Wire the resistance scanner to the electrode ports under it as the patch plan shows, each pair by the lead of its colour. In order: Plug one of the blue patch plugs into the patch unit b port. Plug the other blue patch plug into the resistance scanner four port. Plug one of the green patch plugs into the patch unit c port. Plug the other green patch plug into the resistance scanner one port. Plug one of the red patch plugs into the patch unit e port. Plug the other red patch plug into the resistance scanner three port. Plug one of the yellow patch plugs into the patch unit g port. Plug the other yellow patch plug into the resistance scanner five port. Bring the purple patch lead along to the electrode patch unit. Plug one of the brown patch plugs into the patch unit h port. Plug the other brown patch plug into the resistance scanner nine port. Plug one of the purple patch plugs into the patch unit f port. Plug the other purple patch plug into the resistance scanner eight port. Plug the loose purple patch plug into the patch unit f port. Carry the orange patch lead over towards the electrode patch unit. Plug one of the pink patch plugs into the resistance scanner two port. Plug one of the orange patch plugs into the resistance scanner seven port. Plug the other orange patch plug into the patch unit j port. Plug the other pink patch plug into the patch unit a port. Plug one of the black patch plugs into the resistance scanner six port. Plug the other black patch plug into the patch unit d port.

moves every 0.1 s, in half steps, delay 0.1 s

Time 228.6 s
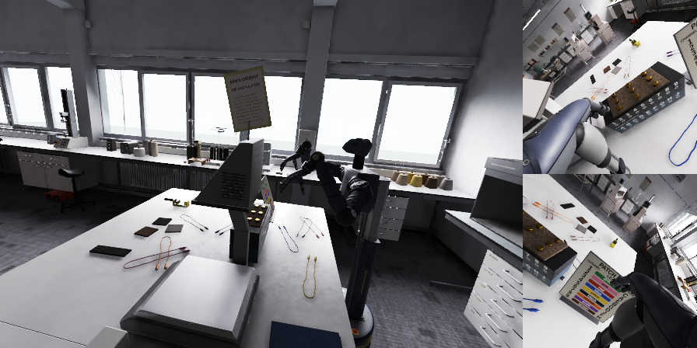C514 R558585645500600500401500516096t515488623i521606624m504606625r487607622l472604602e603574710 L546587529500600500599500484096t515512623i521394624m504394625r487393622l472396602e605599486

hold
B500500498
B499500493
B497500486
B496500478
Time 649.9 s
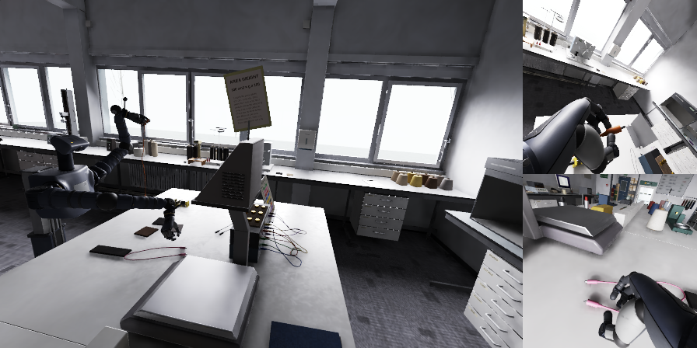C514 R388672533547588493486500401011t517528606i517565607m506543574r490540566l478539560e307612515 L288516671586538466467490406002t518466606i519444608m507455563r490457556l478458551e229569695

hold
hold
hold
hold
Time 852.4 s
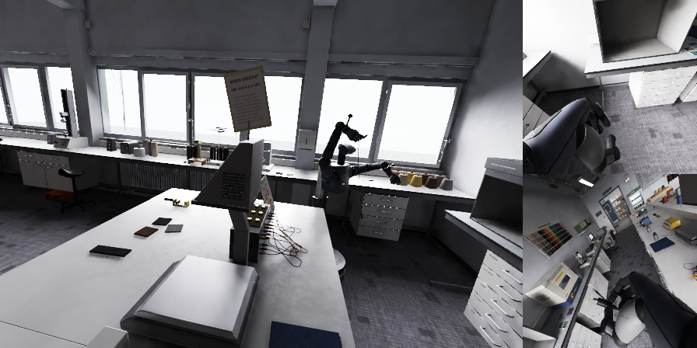C514 R687516640587538467461510409001t518534606i519557608m506544564r490543556l478542551e628570664 L838629747492588453400490498007t518469606i518437608m507456574r490460566l478461559e812609851

B569497459
B571497458
B572496457
B573496457
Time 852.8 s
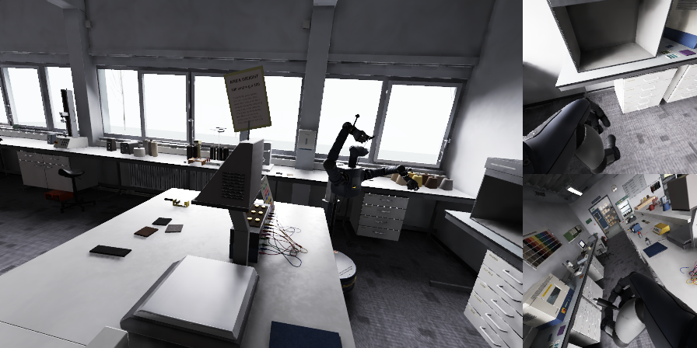C514 R689516618582538456449510414001t518534606i519557608m506544564r490543556l478542551e633570650 L851629704486588454401490511007t518469606i518437608m507456574r490460566l478461559e838609812

B574496458
B575497458
B575497457
B575496456
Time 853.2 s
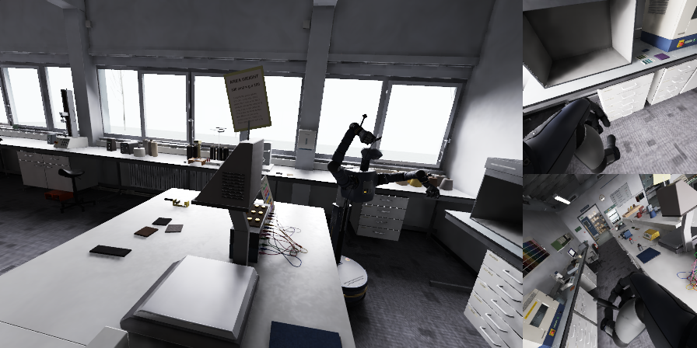C514 R687516594575538446438510422001t518534606i519557608m506544564r490543556l478542551e636570633 L860629658480588457404490524007t518469606i518437608m507456574r490460566l478461559e862609766

B575496455
B575497457
B574497458
B573497457
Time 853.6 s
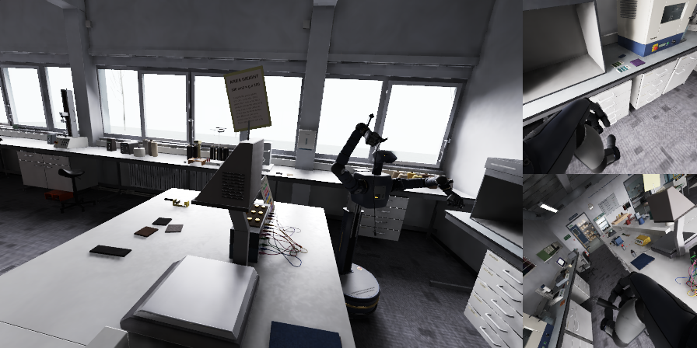C514 R682516570567538436428510431001t518534606i519557608m506544564r490543556l478542551e637570616 L862629610474588460408490538007t518469606i518437608m507456574r490460566l478461559e879609717

B572497457
B570497459
B569497459
B567497461
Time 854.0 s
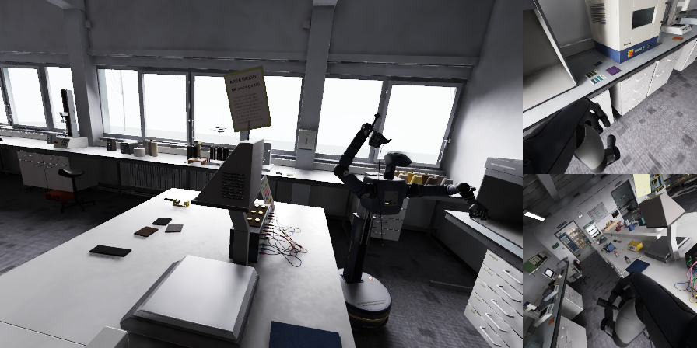C514 R675516549558538428420510441001t518534606i519557608m506544564r490543556l478542551e636570600 L858629564469588464414490549007t518469606i518437608m507456574r490460566l478461559e889609668

B564497462
B561497465
B559497466
B557498468
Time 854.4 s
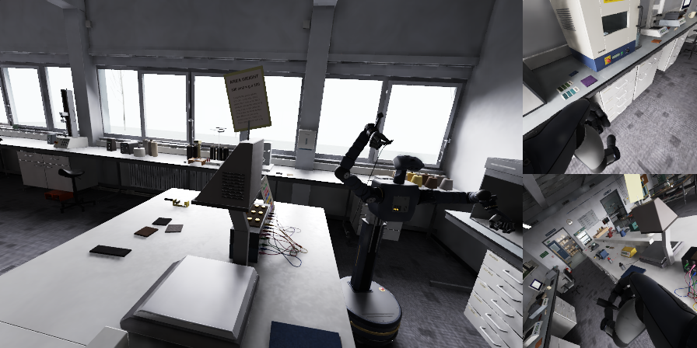C514 R665516530549538421413510451001t518534606i519557608m506544564r490543556l478542551e633570586 L849629524465588468420490559007t518469606i518437608m507456574r490460566l478461559e892609622

B553498470
B550498472
B546498474
B543499477
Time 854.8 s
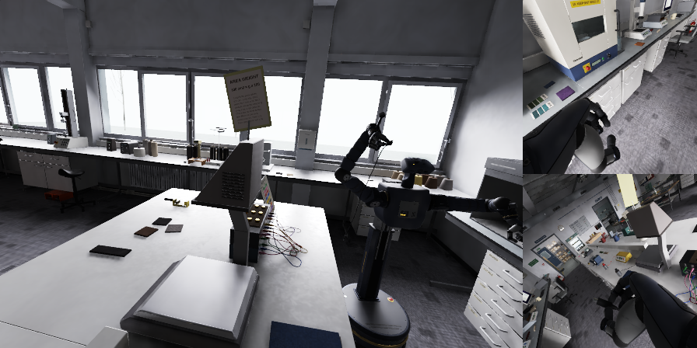C514 R656516516541538417409510460001t518534606i519557608m506544564r490543556l478542551e629570575 L839629492462588471426490567007t518469606i518437608m507456574r490460566l478461559e891609585

B539499479
B535499481
B531499483
L502498504 B527499487
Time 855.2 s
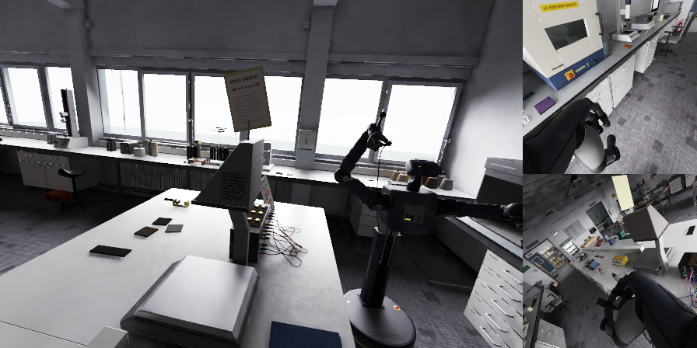C514 R649516507535538414406510466001t518534606i519557608m506544564r490543556l478542551e626570566 L829629470460588474431490572007t518469606i518437608m507456574r490460566l478461559e887609557

B522499489
B518499492
R503498504 B514500494
B509500496
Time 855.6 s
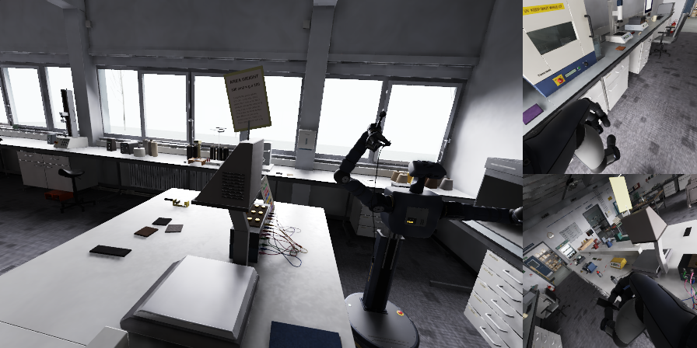C514 R644516501532538413405510470001t518534606i519557608m506544564r490543556l478542551e623570561 L824629458459588475434490574007t518469606i518437608m507456574r490460566l478461559e885609542

L500500502 B505500497
hold
hold
hold
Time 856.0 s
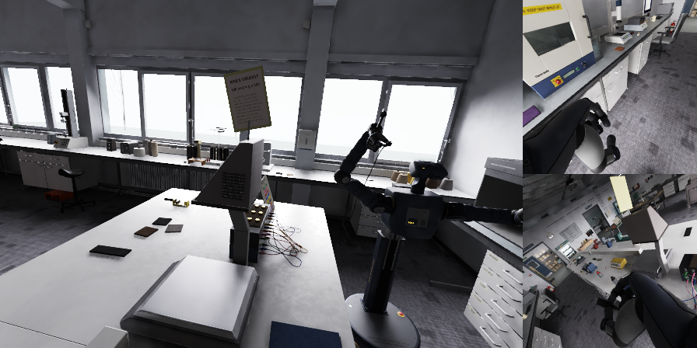C514 R644516500532538413405510470001t518534606i519557608m506544564r490543556l478542551e623570559 L823629456459588475434490574007t518469606i518437608m507456574r490460566l478461559e884609539

hold
hold
Rt500504499
hold
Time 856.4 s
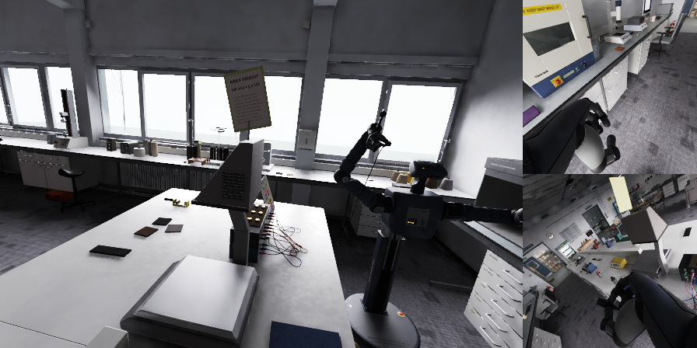C514 R644516500532538413405510470001t518534606i519557608m506544564r490543556l478542551e623570559 L823629456459588475434490574007t518469606i518437608m507456574r490460566l478461559e884609538

hold
hold
hold
hold
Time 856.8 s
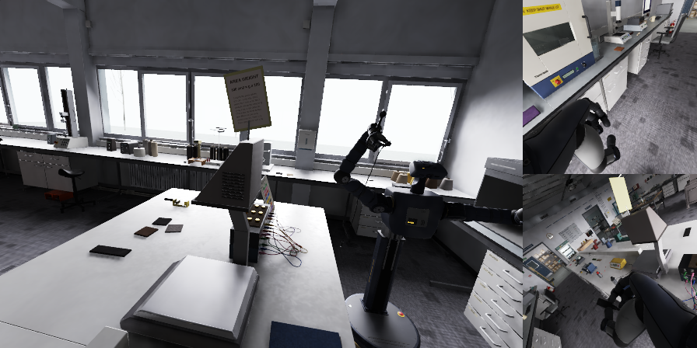C514 R644516500531538413405510470002t518534607i519557608m506544564r490543556l478542551e623570560 L823629456459588475434490575007t518469606i518437608m507456574r490460566l478461559e884609538

B501500498
B502500494
B504500487
B506500480
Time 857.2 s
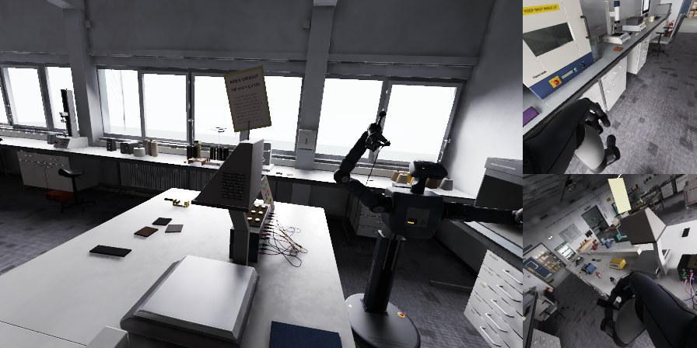C514 R643516501530538413405510471002t518534607i519557608m506544564r490543556l478542551e623570560 L821629454459588476435490575007t518469606i518437608m507456574r490460566l478461559e883609537

L498500498 B509500474
B511500468
R498500500 B512500462
R498500500 L498500499 B514499455
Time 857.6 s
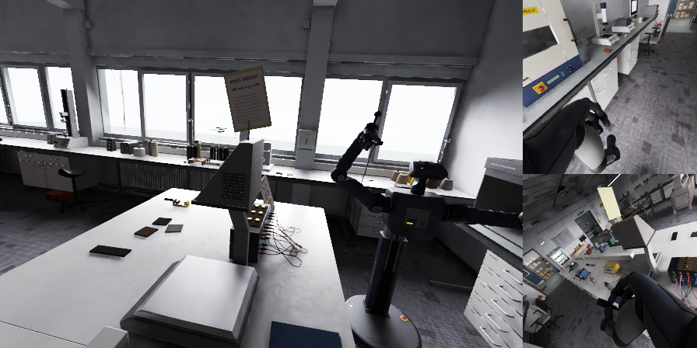C514 R635516507523538410403510480002t518534607i519557608m506544564r490543556l478542551e621570567 L809629445457588480442490581007t518469606i518437608m507456574r490460566l478461559e879609523

B516499450
B518499446
B519499441
B520499435
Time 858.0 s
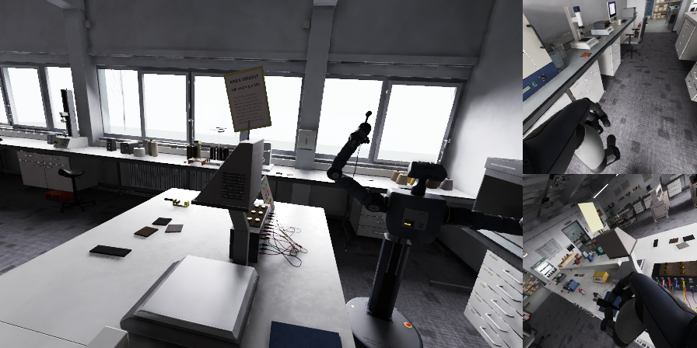C514 R623516519508538408401510496002t518534607i519557608m506544564r490543556l478542551e618570580 L784629430454588487456490589007t518469606i518437608m507456574r490460566l478461559e867609497

R499500503 B522499432
L498500501 B523498428
B524498424
B525498422
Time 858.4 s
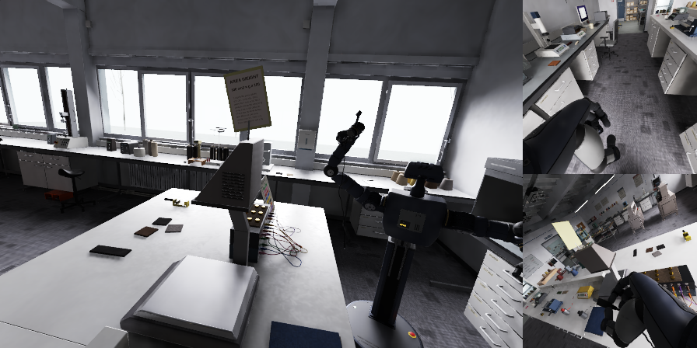C514 R610516539488538408402510517002t518534607i519557608m506544564r490543556l478542551e618570598 L748629416452588497476490597007t518469606i518437608m507456574r490460566l478461559e844609465

B525498421
B526498419
L500498503 B526498417
B526498416
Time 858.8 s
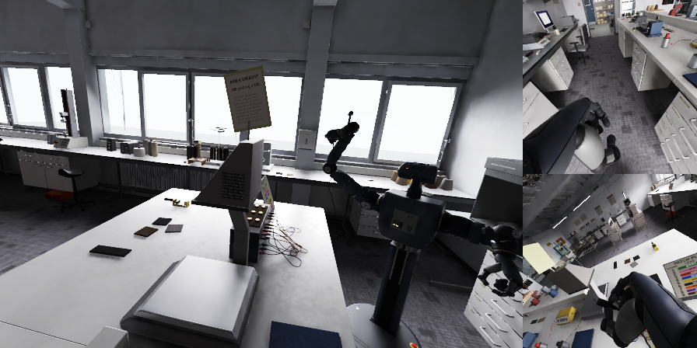C514 R600516563466538414409510541002t518534607i519557608m506544564r490543556l478542551e623570619 L704629411453588509500490600007t518469606i518437608m507456574r490460566l478461559e810609435

B526498416
B527498417
B526498417
B526498419
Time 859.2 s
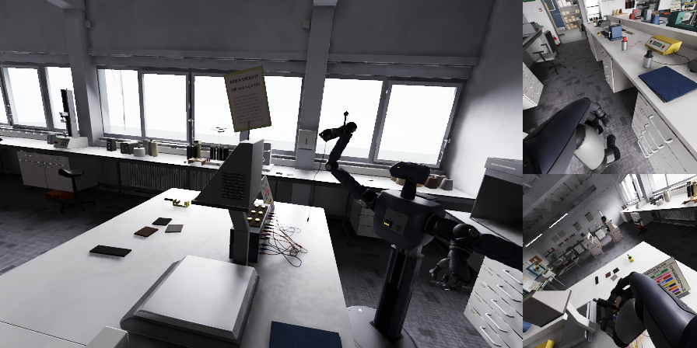C514 R597516591445538425422510562002t518534607i519557608m506544564r490543556l478542551e633570639 L659629417457588520525490596007t518469606i518437608m507456574r490460566l478461559e767609414

B525498421
B524498424
B523498426
B522498430
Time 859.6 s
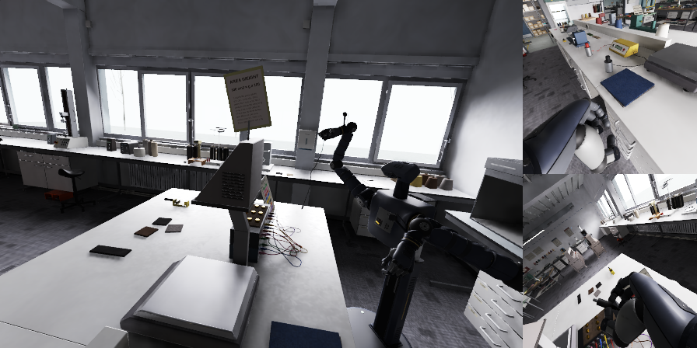C514 R601516617429538441440510579002t518534607i519557608m506544564r490543556l478542551e648570655 L619629433463588530548490587007t518469606i518437608m507456574r490460566l478461559e723609404

B521498434
B519498439
B518498444
L502500498 B516498449
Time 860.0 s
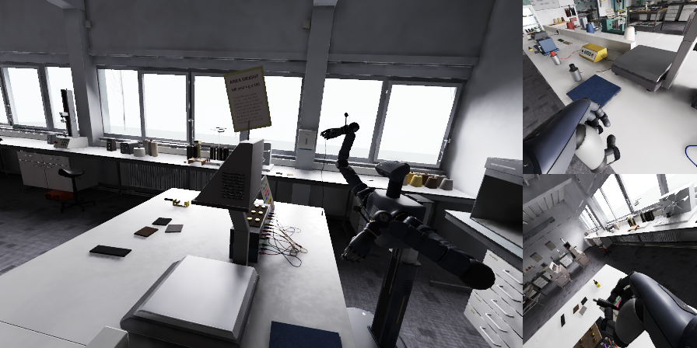C514 R608516637419538456456510589002t518534607i519557608m506544564r490543556l478542551e662570665 L590629453470588537564490576007t518469606i518437608m507456574r490460566l478461559e685609404

B514498455
R500500498t502505498 B512498461
B511498466
B509499472
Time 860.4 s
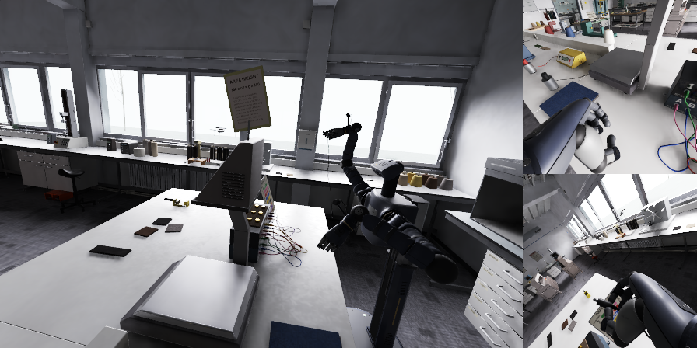C514 R615516649414538467469510594002t519534607i519557608m506544564r490543556l478542551e673570670 L573629469475588540573490567007t518469606i518437608m507456574r490460566l478461559e659609409

L502498498 B506499479
B504499484
R502498498 L504498497 B502499489
R502498498 L504500497 B501499499
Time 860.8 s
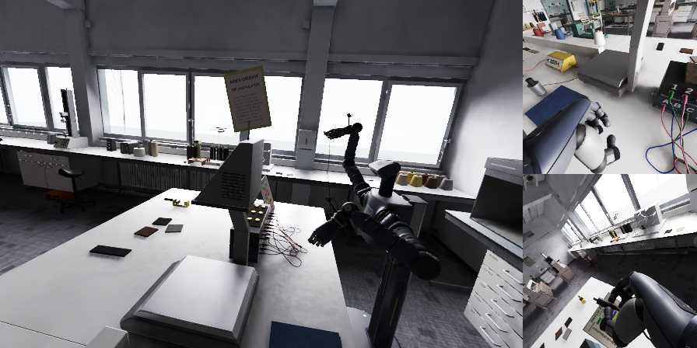C514 R619516654412538472474510596002t519534607i519557608m506544564r490543556l478542551e679570672 L567629477477588542577490563007t518469606i518437608m507456574r490460566l478461559e647609412

B500499516
B500499535
R497500496 B500499548
R497498494 L501500496 B500499551
